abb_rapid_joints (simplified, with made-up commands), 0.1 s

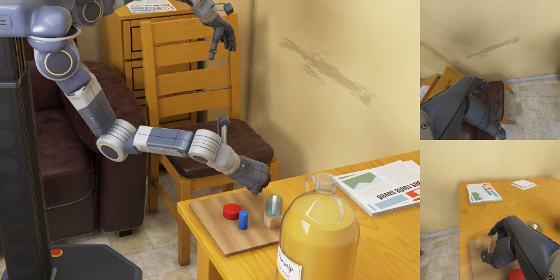R joints -16 31 51 82 17 -75 -12, 588 -237 66, 13 53 -84, 97 -24 0, 21, tips 15 21 124, 16 71 125, 7 44 68, -10 40 60, -21 40 54. L joints 43 96 -82 100 62 -103 103, 520 236 271, 3 -5 -100, -63 -77 2, 96, tips 15 12 123, 21 -106 124, 4 -106 125, -13 -107 122, -28 -104 102. Torso joints 548. Base. Camera 398 -1660 950, 4 88 -47, 100 -3 2
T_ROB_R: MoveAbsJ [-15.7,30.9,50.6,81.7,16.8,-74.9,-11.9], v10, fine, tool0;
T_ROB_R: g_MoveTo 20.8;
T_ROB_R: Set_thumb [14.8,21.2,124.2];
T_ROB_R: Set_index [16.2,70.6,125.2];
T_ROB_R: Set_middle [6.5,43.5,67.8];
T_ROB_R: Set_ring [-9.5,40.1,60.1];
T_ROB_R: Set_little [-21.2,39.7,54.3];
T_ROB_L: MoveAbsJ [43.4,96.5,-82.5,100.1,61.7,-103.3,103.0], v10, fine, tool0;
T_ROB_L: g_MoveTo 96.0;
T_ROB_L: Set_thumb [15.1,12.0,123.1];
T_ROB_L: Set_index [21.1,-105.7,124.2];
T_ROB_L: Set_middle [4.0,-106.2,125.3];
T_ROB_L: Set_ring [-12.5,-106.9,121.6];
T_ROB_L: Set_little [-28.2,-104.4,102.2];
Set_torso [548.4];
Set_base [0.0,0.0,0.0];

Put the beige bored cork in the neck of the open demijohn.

T_ROB_R: MoveAbsJ [-14.1,33.8,48.3,84.1,13.2,-79.4,-10.6], v200, fine, tool0;
T_ROB_R: g_MoveTo 5.8;
T_ROB_R: Set_thumb [17.1,47.5,116.3];
T_ROB_R: Set_index [18.9,45.6,117.1];
T_ROB_R: Set_middle [6.5,43.5,64.8];
T_ROB_R: Set_ring [-9.5,41.1,57.1];
T_ROB_R: Set_little [-21.2,40.7,52.3];
Set_base [0.1,-0.1,0.0];
